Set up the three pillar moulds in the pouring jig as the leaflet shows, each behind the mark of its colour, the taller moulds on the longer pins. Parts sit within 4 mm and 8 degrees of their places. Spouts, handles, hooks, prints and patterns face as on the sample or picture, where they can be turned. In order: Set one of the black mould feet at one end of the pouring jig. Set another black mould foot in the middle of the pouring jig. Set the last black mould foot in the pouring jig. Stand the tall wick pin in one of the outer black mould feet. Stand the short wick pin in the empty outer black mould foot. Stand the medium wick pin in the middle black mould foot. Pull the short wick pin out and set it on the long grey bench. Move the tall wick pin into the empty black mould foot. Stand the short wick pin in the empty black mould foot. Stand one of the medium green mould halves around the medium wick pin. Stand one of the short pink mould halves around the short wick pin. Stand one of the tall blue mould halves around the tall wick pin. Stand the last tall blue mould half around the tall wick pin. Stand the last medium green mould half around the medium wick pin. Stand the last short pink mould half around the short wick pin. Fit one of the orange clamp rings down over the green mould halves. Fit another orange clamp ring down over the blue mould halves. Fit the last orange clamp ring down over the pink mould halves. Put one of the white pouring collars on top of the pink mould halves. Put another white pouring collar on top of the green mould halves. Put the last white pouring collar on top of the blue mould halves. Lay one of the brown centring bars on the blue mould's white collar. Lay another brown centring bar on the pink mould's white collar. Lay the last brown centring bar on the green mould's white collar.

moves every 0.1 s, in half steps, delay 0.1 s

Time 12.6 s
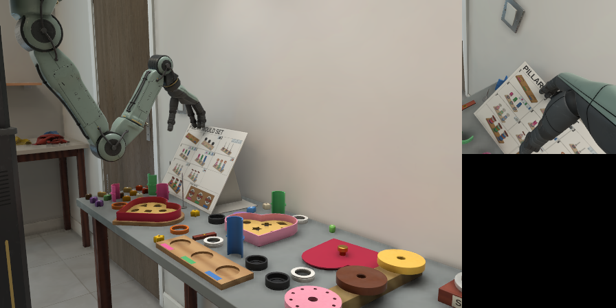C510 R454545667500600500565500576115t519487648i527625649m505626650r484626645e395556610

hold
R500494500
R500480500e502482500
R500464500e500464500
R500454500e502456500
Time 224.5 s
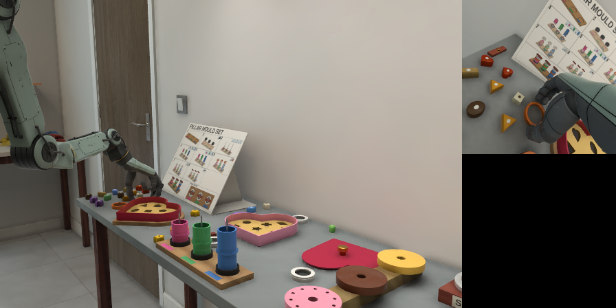C510 R416610643500600500587500549061t519516649i531596650m508596649r487549579e364549543

Rt500504500i500495500m500496500
Rt500499500i500501500m500501500
Rt500504500i500501500m500500499
Rt501508499i500498500m500497499r500500497
Rt501510499i500495500m500495499
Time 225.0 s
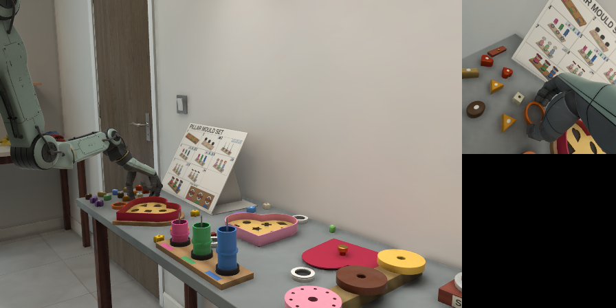C510 R416610643500600500587500549053t519519649i531592650m508592649r487549579e364549543

Rr500500496
Rt500510499i499494499m500494499r500500497
Ri499494499r500500497
Rr500500497
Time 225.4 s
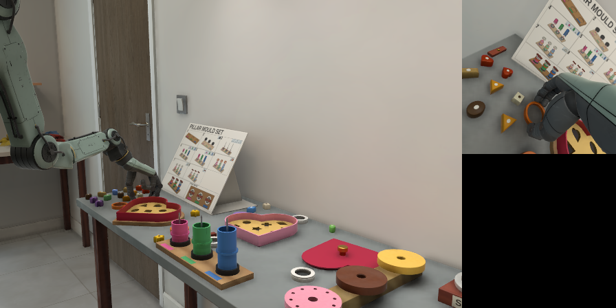C510 R416610643500600500587500549051t520521649i531590650m508591649r487549575e364549543

Rr500500497
R500490500r500501497
R500472500r500501497
R501454496
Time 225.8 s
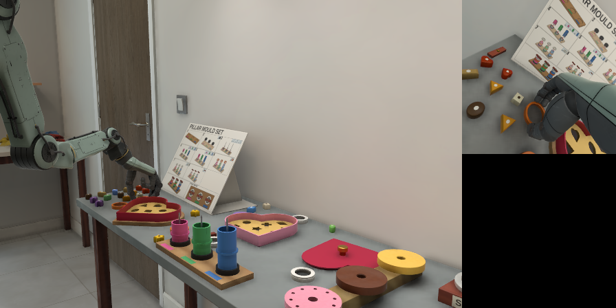C510 R416608643500600500587500549051t519520649i531590650m508590649r487549571e364549543

R504438493r500501497
R514434474
R525442448
R534456425t501511499r499501499
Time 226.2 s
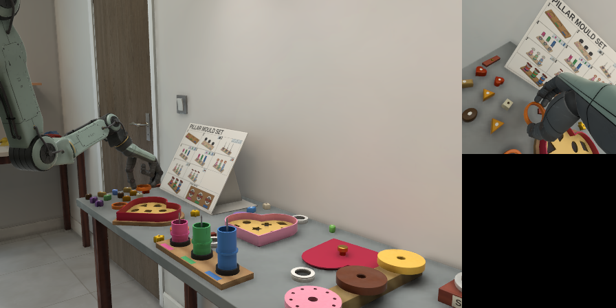C510 R418595639500600501587499549051t519520649i531590650m508590649r487550568e364549541

R539468412
R542478407
R545484405
R545488405
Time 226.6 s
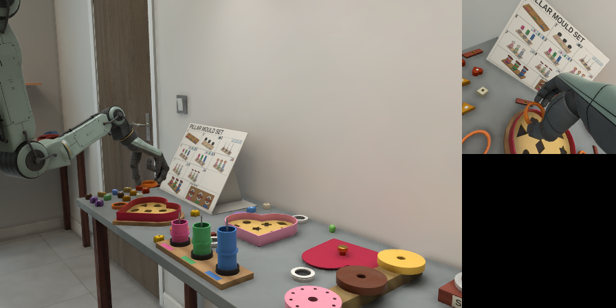C510 R427588619500600501587500549051t519520649i531590650m508590649r486551567e362551529

R543488405
R542488407
R542488407
R545488405
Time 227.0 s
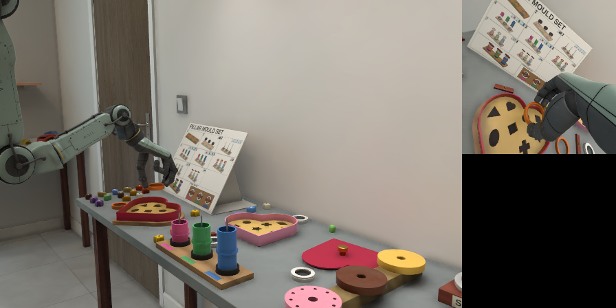C510 R437585598500600501587499549051t519520649i531590650m508590649r486551567e357552520

R545488405
R542488407
R543488405
R545488405
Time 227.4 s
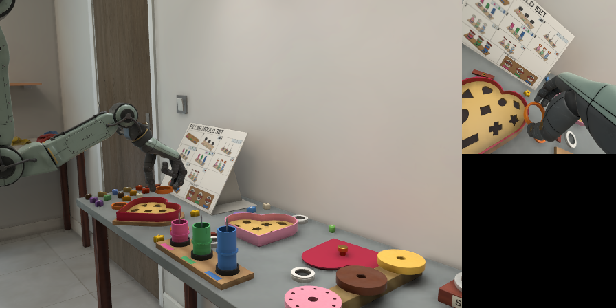C510 R447582577500600501587500549051t519520649i531590650m508590649r486551567e353552516

R544488407
R544488407
R545488405
R543488405
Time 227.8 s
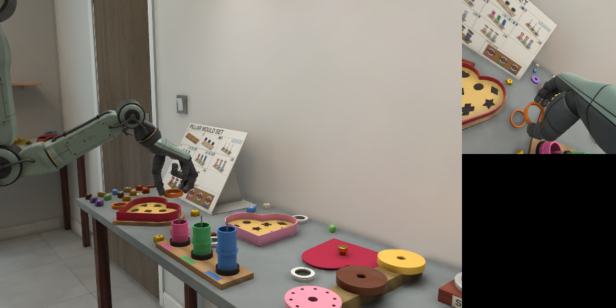C510 R458579556500600501587499549051t519521649i531590650m508590649r486551567e355552517

R542488407
R544488407
R545488405
R543488405
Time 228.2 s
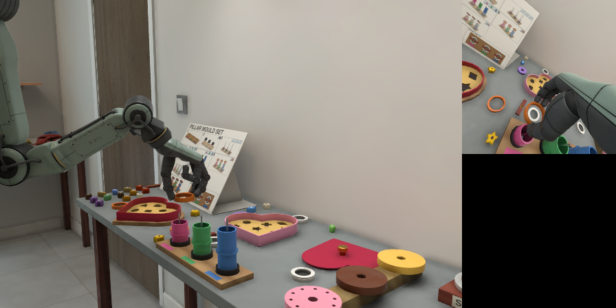C510 R468577535500600501587499549051t519521649i531590650m508590649r486551567e363552517

R542488407
R540488416
R533490431
R523506448
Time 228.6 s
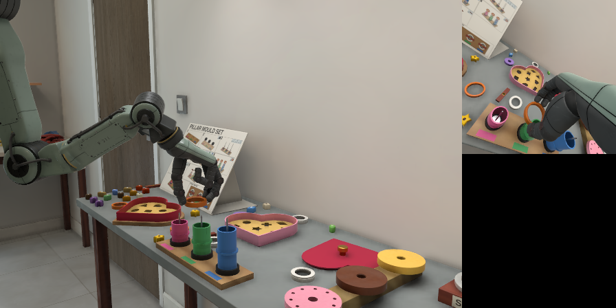C510 R477574515500600501587499549051t519521649i531590650m508590649r486551567e374550513

R516528464
R508540479498502500500
R504540493
R500530498
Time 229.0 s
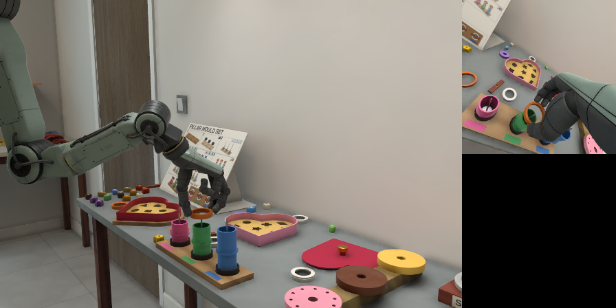C510 R481581508500600501588500548051t519521649i531590650m508590649r486551567e378550510

R500512500
hold
hold
R500508502500500502500
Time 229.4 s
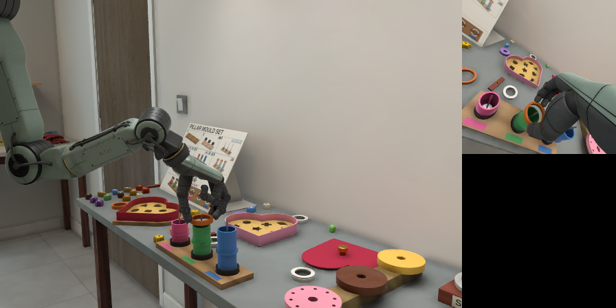C510 R481583508500600500588500548051t519521649i531590650m508590649r486551567e377550511

R500516502502500502500
R500516502
R500514500
R500508500
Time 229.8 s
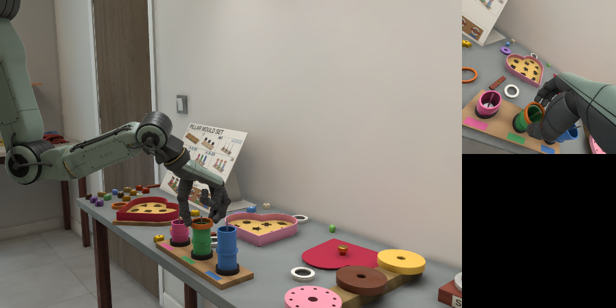C510 R481586508499600501588500548051t519520649i531590650m508590649r486551567e377550511

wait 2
Rt501505500i500497500m500498500
Rt500501500i500500501m500499500
Rt500499500i500501500m500501500
Rm500501500
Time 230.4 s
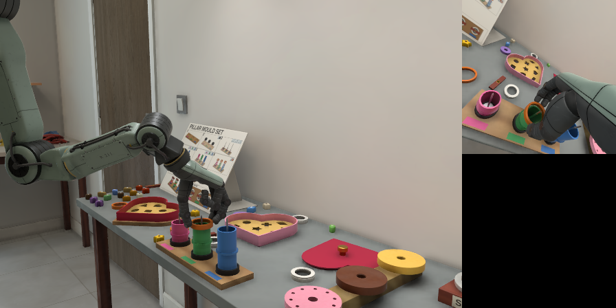C510 R481586508499600501588500548052t519519649i531591650m508591649r486551567e377550511

Rt500499500i500501499m500502500
Rt500499500i500502500
Rt500497500i500504500m500504500
Ri500503500m500503500
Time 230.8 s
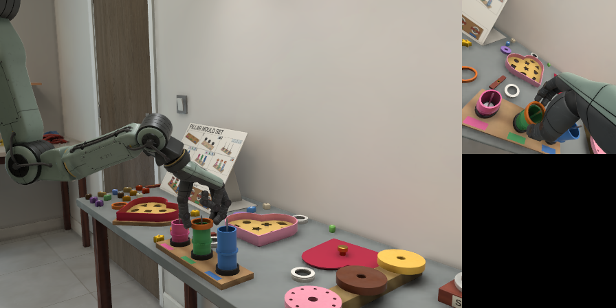C510 R481587508499600501588500548056t519518649i531592650m508593649r486551567e376550511

Rt500498500m500501500r500499503
Rt501500500r501498507
Rt500501500m500500501r501497508
Rr501498508
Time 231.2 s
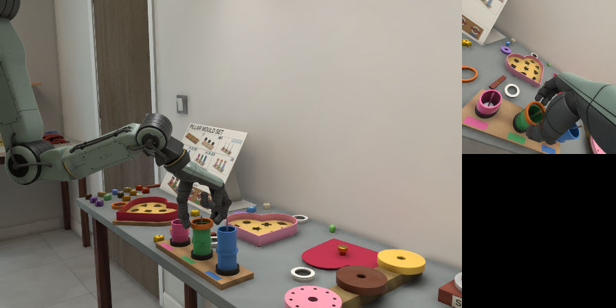C510 R481587508499600501588500548060t520516649i531595650m508595649r486550572e376550511

Rm500501500r500499506
hold
hold
R500492500500500498500
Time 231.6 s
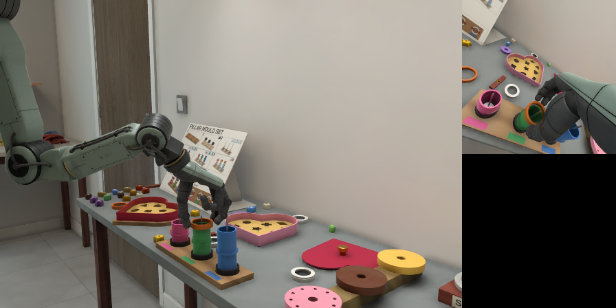C510 R481587508499600501588500548059t519517649i531595650m508595650r487548579e376550511

R498484500501500496500
R498484500502500492500r500500501
R498488500504500493500
R500492500503500495500
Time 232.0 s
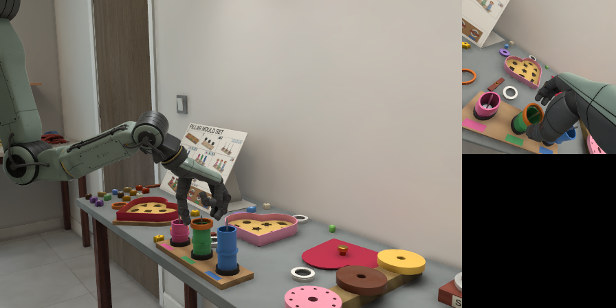C510 R481584508503600502588496548060t519517649i531595650m508596650r487548580e375550511

R500498500500500498500
R500500500
hold
Rt500502500i500498500m500499500
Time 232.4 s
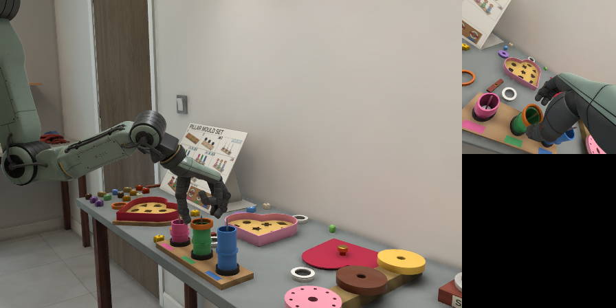C510 R481583508505600503587495548060t519517649i531595650m508596650r487548580e374550511

Rt500506500i500495500m500495500
Rt500505500m500492500
Rt500505500i500495500m500495500
Rt500504500i500495500m500495500
Rt500504500m500496500
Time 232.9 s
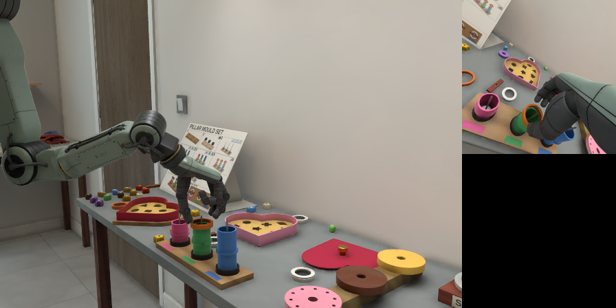C510 R481583508505600503587495548049t520522649i531590650m508589650r487548580e374550511

R500502500t500504500i500497500
R500510500t500508498i499497499m500497499r500500499
R500516500t500501500i500499500m500499500r500501500
R498520500t500505499i500498500m500498500r500500499
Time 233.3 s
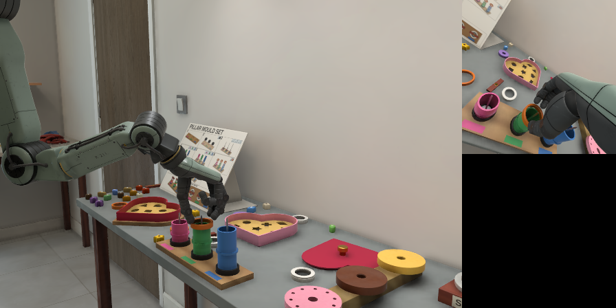C510 R481584508505600503587495548039t520527649i531585650m508585649r487548580e374550511

R498528500t500506499i500497500m500497500r500500497
R498536502t501508499
R498540502t501508499i499496500m500497500r500500496
R498542500i499496499r500500496
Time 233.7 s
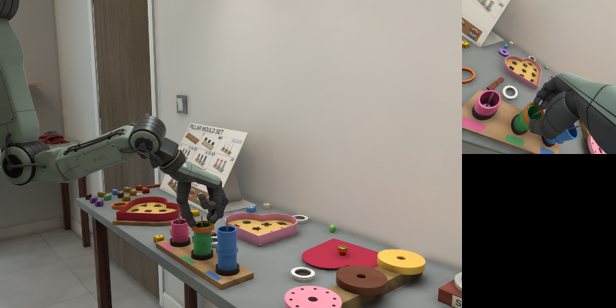C510 R481587508505600503587494548035t519529648i531585650m508583649r487548577e373550511

R498544500t500505499i500499500m500501501
R498546502t500503500i500501500m500502502r500500497
Rt500501500m500502502r500501497
Rt500502500
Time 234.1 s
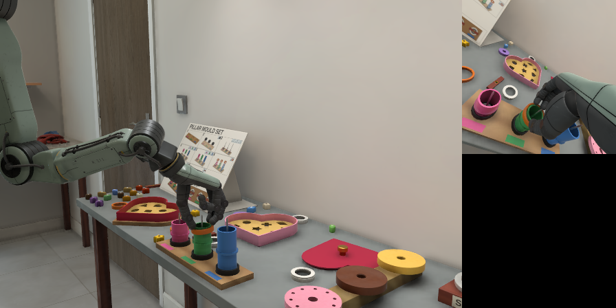C510 R481588508507600503587492548034t520529648i531583649m508581647r487548573e373550511

Rt500503500r500502499
R498540500t500504500i500500501m500501503r500501499
R496522499r500501500
R496502499r500500501
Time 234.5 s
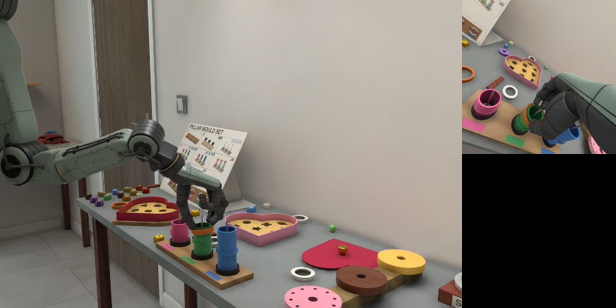C510 R481588508507600503587493548034t520529648i531583650m508581647r487550571e373551511

R498500500
Rt499496501i500502500m500504502r500499507
R496504499m500505502
Rt499495501m500506502r500499506
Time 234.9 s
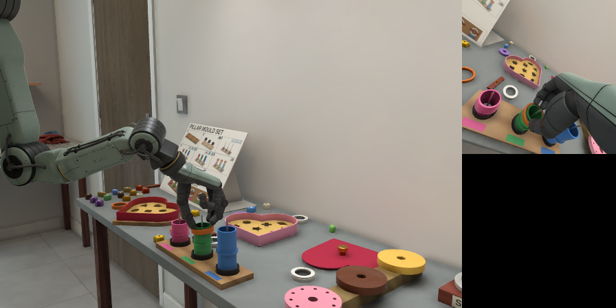C510 R480587508505600503587494548035t520529648i531584650m508583649r487549575e373551511

Rt500499500r500499503
Rr500499502
R500500500500500500500
hold
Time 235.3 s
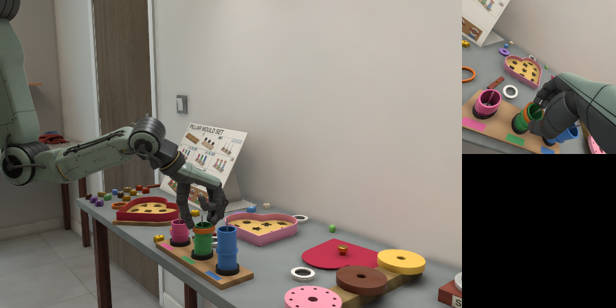C510 R480587508505600503587494548040t519527649i531585650m508586650r487548579e373551511

R500502500
Rm500499500
hold
hold
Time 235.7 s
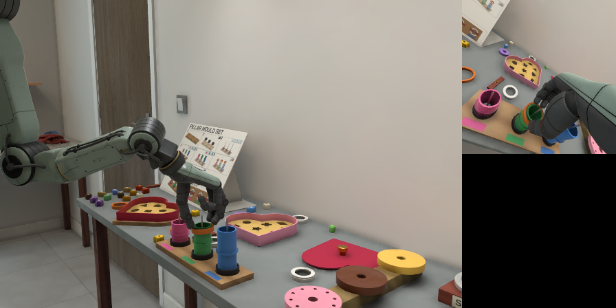C510 R480587508506600503587494548040t519527649i531585650m508587650r487548580e373551511

Rm501499500
hold
hold
R500504500m500499499
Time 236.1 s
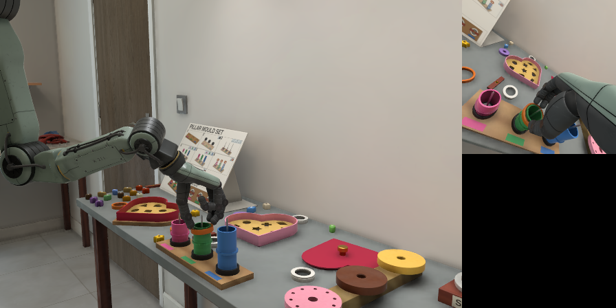C510 R480587508506600503587494548040t519527649i531585650m509586650r487548580e373551511

R498506502
R498506502500500502500
Rm499500500
Rm499500501
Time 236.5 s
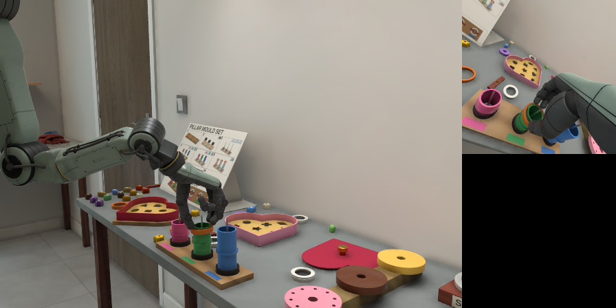C510 R480587508505600503587494548039t519527649i531585650m509585649r487548580e373551511

hold
Rm500500501
Rm500500501
Rm500501501
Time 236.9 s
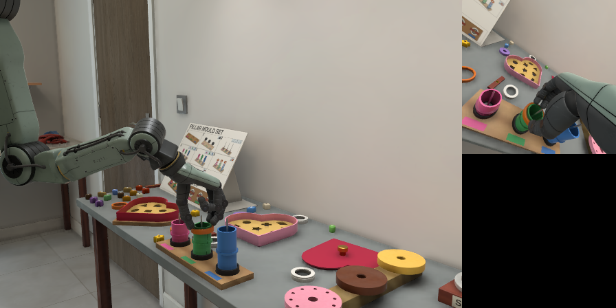C510 R480587508505600503587494548039t519527649i531585650m508585650r487548580e373551511

Rt500496500i500504500m500504500
Rt500495500i500505500m500507500
Rm500507500
hold
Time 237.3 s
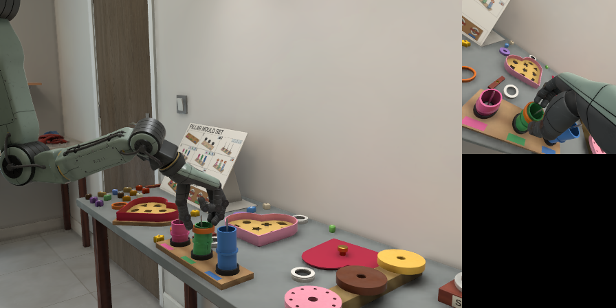C510 R480588508505600503587494548047t519523649i531589650m508590650r487548580e373551511

Rm500501500
Ri500501500m500498500
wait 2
R500492500
R500484500
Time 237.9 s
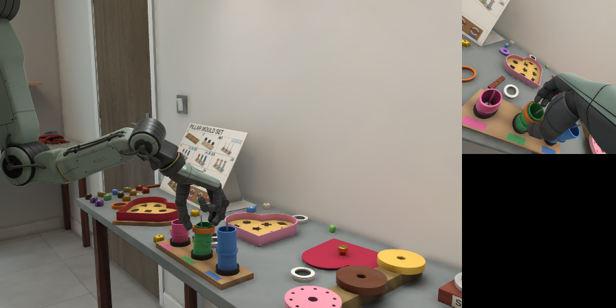C510 R480588508505600503587495548050t519522649i531591650m508591650r487548580e373551511

hold
hold
hold
hold
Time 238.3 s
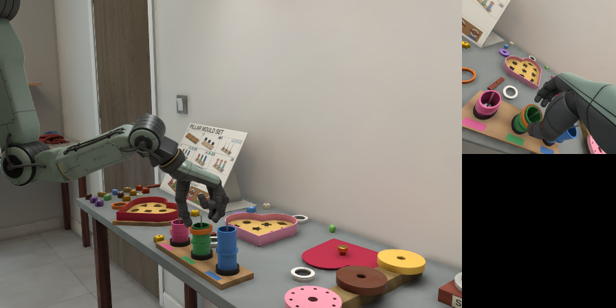C510 R480586508505600503587495548050t519522649i531591650m508591650r487548580e373551511

R500498500
Rt500496500i500503500m500503500
Rt500493500i500506500m500506500
Rt500494500
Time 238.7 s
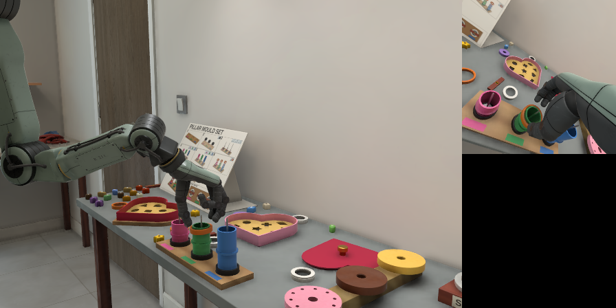C510 R480585508505600503587495548053t519520649i531592650m508592650r487548580e373551511

hold
hold
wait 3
R500510500496500499500
R500520502495500497500
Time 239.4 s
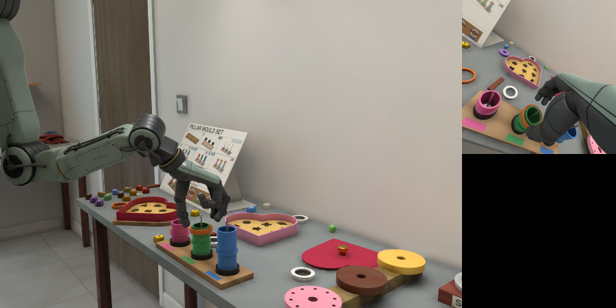C510 R480585508505600503587495548062t519516649i531597650m508597650r487548580e373551511

R497522504493500496500
R498518502493500496500
R500510502
R500504502
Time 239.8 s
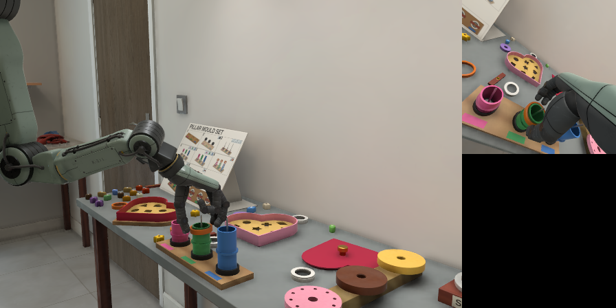C510 R480590508507600497587495548062t519516649i531597650m508597650r487548580e371551512

hold
hold
Rt500503500i500498500m500498500
Rt500507500i500495500m500494500
Rt500510500i500491500m500491500
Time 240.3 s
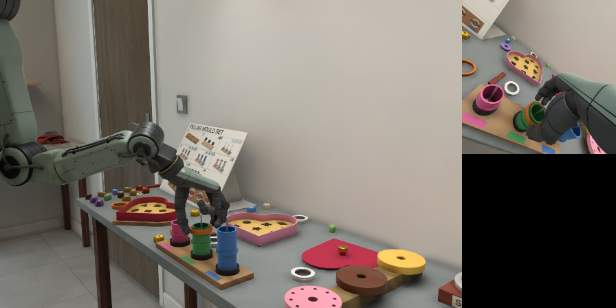C510 R480590508507600497587495549060t519517649i531596650m508596650r487548580e370551513

Rt500511500i500489500m500489500
Rt500499500i500497500m500499500
Rt501512498i499496499m500495498r500500499
Rt502526494i498491498m500490496r500500496
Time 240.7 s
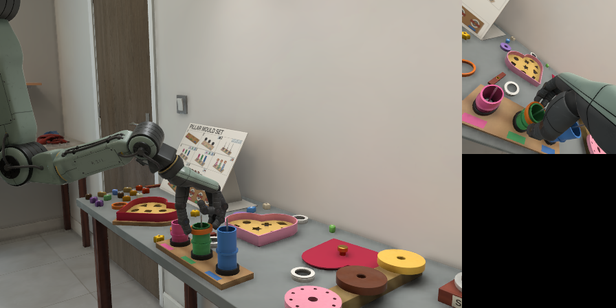C510 R480590508507600497587495549053t519519649i531590651m508591651r487548580e370551513

Rt503536491i498486497m500484495
Ri498485497r500500496
Rt503534491i499482496m500482494r500500497
Rr500500497
